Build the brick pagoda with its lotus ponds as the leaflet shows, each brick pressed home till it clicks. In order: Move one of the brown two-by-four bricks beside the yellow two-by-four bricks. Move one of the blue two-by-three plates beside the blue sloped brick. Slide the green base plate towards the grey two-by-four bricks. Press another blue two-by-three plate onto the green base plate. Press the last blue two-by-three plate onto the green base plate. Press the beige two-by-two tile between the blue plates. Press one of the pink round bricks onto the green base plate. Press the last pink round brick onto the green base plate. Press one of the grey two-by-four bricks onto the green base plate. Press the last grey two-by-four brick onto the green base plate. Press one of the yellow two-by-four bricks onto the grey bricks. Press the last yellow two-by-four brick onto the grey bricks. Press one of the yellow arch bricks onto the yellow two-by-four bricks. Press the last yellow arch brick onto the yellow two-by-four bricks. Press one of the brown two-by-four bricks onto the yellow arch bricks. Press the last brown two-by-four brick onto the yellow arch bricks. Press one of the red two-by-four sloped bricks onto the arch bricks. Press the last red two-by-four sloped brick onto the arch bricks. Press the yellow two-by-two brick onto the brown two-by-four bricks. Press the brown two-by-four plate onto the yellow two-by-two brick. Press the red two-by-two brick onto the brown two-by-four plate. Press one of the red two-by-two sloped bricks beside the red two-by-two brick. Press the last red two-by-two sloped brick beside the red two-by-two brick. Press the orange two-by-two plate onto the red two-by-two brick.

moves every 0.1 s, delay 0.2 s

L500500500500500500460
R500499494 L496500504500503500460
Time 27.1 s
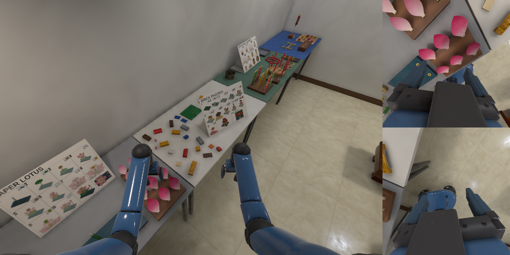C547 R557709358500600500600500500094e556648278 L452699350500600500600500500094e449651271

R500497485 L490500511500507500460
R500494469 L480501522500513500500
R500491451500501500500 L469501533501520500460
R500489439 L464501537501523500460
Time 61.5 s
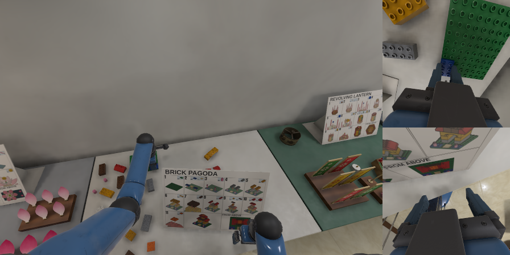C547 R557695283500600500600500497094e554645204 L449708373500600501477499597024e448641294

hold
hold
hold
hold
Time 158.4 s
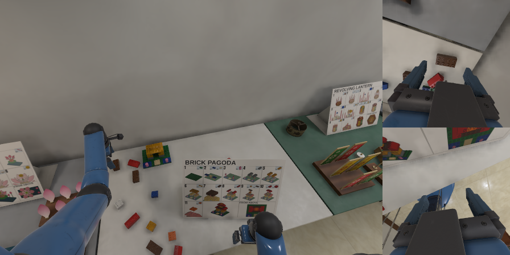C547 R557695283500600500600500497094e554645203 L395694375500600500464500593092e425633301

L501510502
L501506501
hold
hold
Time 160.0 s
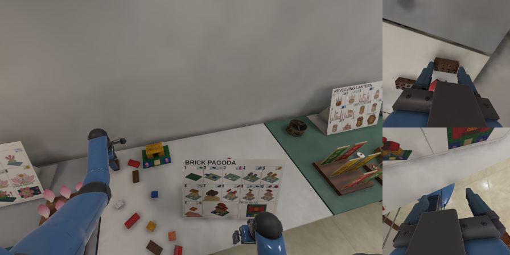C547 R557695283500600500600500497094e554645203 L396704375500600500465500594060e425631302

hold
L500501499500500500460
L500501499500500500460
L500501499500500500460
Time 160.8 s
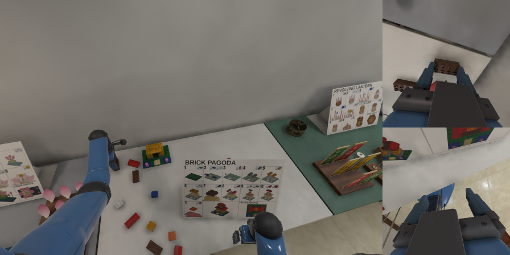C547 R557695283500600500600500497094e554645203 L396705375500600500465500594056e425631302

L503488501500500500490
L514478506500501500500
L532471511500502500500
L547471517500503500500
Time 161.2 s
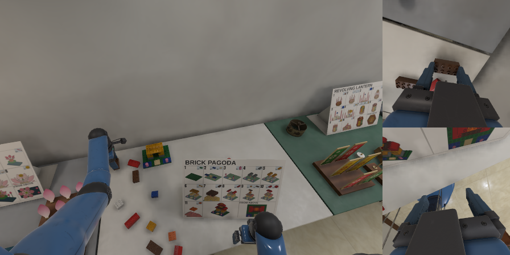C547 R557695283500600500600500497094e554645203 L397702375500600500465500594056e426632301

L556476521500503500500
R500500500 L559480523500503500500
L559482522500504500500
L555484520500503499500
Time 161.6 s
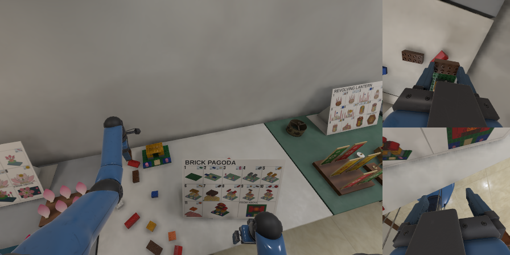C547 R557695283500600500600500497094e554645203 L419690383499600500469500595056e434632304

L547486517500502499500
L535491512500502500500
L522498508500502500500
L511501504
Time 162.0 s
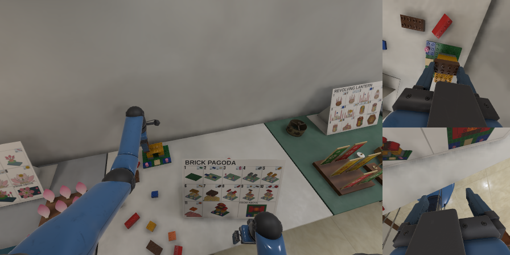C547 R557695283500600500600500497094e554645203 L441684391500600500473500596056e444627311

L503501501
hold
hold
L500500500
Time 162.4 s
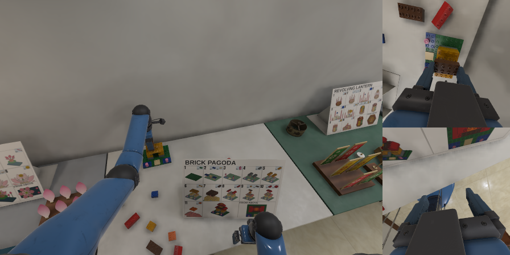C547 R557695283500600500600500497094e554645203 L446684393500600500475500597056e447624313

hold
L500503500
L499510500
L498512501
L499509501
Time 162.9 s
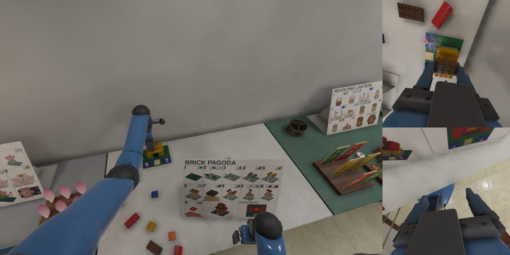C547 R557695283500600500600500497094e554645203 L446684393500600500475500597056e447624313

L500510500
L500515499
L500519499
hold
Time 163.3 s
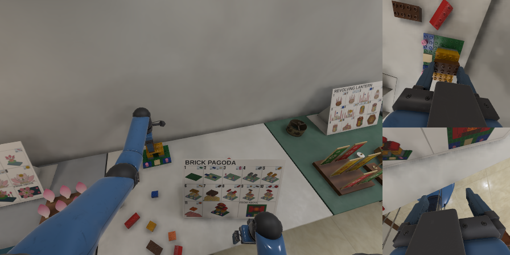C547 R557695283500600500600500497094e554645203 L445688394500600499475500597056e447623314

L500511500
L500504500
L500500499
L500499499
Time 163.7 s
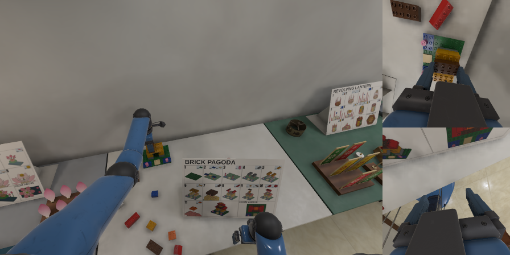C547 R557695283500600501600500497094e554645204 L445689394500600500475500597056e446623316

hold
L500499499
hold
hold
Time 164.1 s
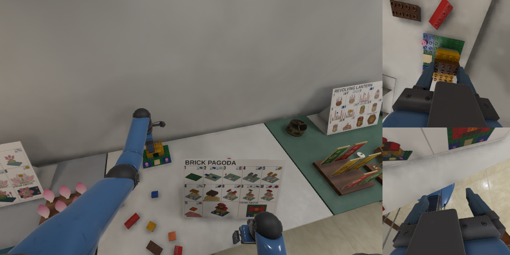C547 R557695283500600500600500497094e554645203 L445689393500600500475500597056e447624313

hold
L500499500500500500510
L500499500500500500504
hold
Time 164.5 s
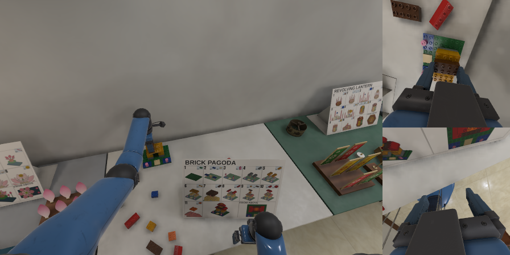C547 R557695283500600500600500497094e554645203 L445689393500600500475500597056e447624313

hold
hold
hold
hold
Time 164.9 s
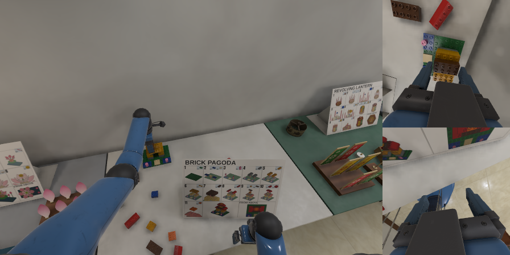C547 R557695283500600500600500497094e554645203 L445689393500600500475500597066e447624314

hold
hold
hold
L500497499
L500490499
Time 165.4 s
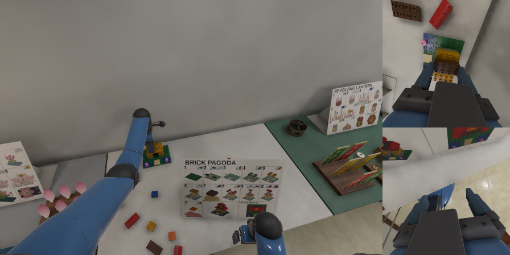C547 R557695283500600500600500497094e554645203 L445689393500600500475500597060e447624314

L497487493
L491489483
L485499470
L480511459
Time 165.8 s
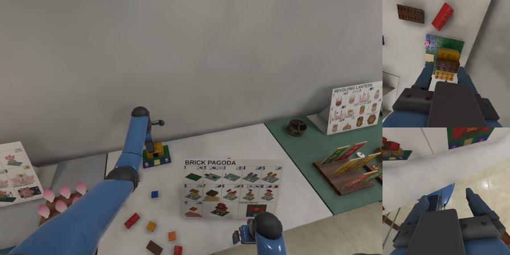C547 R557695283500600500600500497094e554645203 L444685391500600500475500597060e446626312

L477520453500499500500
L476522452
L479521456
L483519463
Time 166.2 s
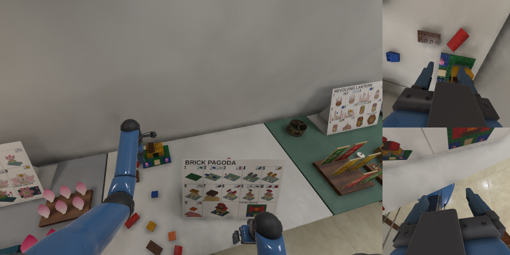C547 R557695283500600500600500497094e554645203 L435690373500600501474499597060e443639296

L488515474
L493511485
L497508493
hold
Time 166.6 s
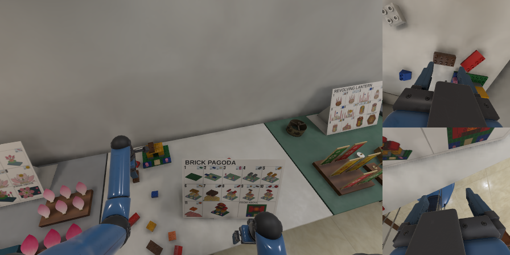C547 R557695283500600500600500497094e554645203 L428698359500600500474499597060e442647281

hold
L500500500
hold
hold
L500507499
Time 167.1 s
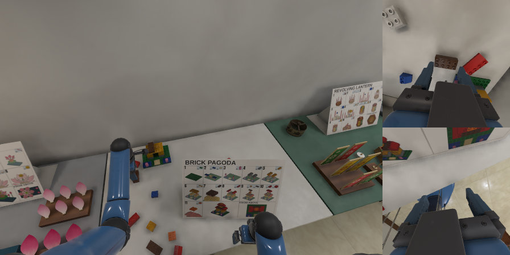C547 R557695283500600500600500497094e554645203 L428699358500600500474500597060e442648279

L499514499
L499514499
L500511500
L500507500
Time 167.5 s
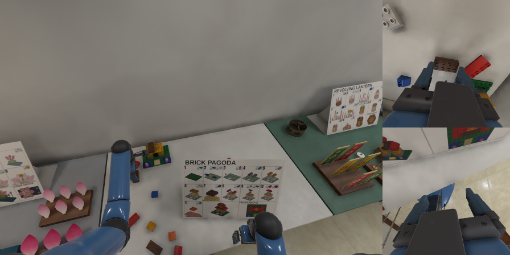C547 R557695283500600500600500497094e554645203 L428703357500600500474500597060e442648279

hold
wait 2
L500501500500500500460
L500501500500500500460
L500501500500500500460
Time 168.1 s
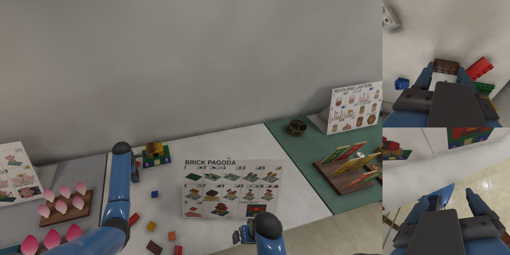C547 R557695283500600500600500497094e554645203 L428705358500600500474500597060e442648279

hold
hold
L500501499500499500490
L500497500500499500490
L500490500500500500490
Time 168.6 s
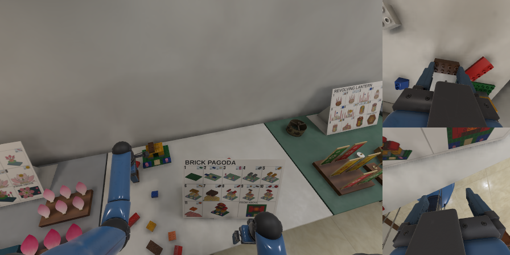C547 R557695283500600500600500497094e554645203 L428705358500600500474500596056e442648279

L501476502
L503462504
L510456514
L519460527
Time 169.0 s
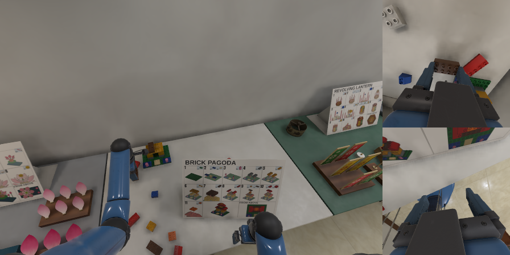C547 R557695283500600500600500497094e554645203 L428698358500600500473500596056e442648279

L527469539
L531481546500501500500
L533489548
L533492547
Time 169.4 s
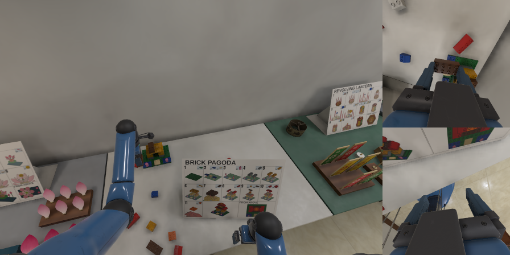C547 R557695283500600500600500497094e554645203 L437682371500600500473500596056e443642291

L529497542
L524503534
L516508523501501499500
L507511511
